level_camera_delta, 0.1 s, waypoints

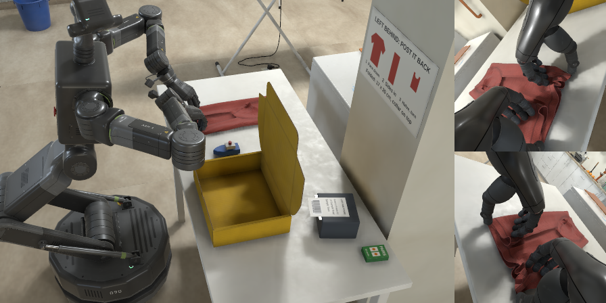R -137 1170 1455, 0 100 1, 64 0 76, 41, tips 15 19 124, 21 75 126, 4 75 125, -13 76 122, -28 77 109. L -165 1169 1560, 0 100 0, -94 0 35, 42, tips 15 -19 124, 21 -75 125, 4 -76 125, -13 -75 121, -28 -77 109. Base. Camera 1187, 0 66 75, 100 0 0

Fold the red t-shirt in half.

R500504500499501500501t500500500i500500500m500500500r500499500l500499500 L500503500500500500499t500500500i500500500m499500501r500500500l500501500 B500500500
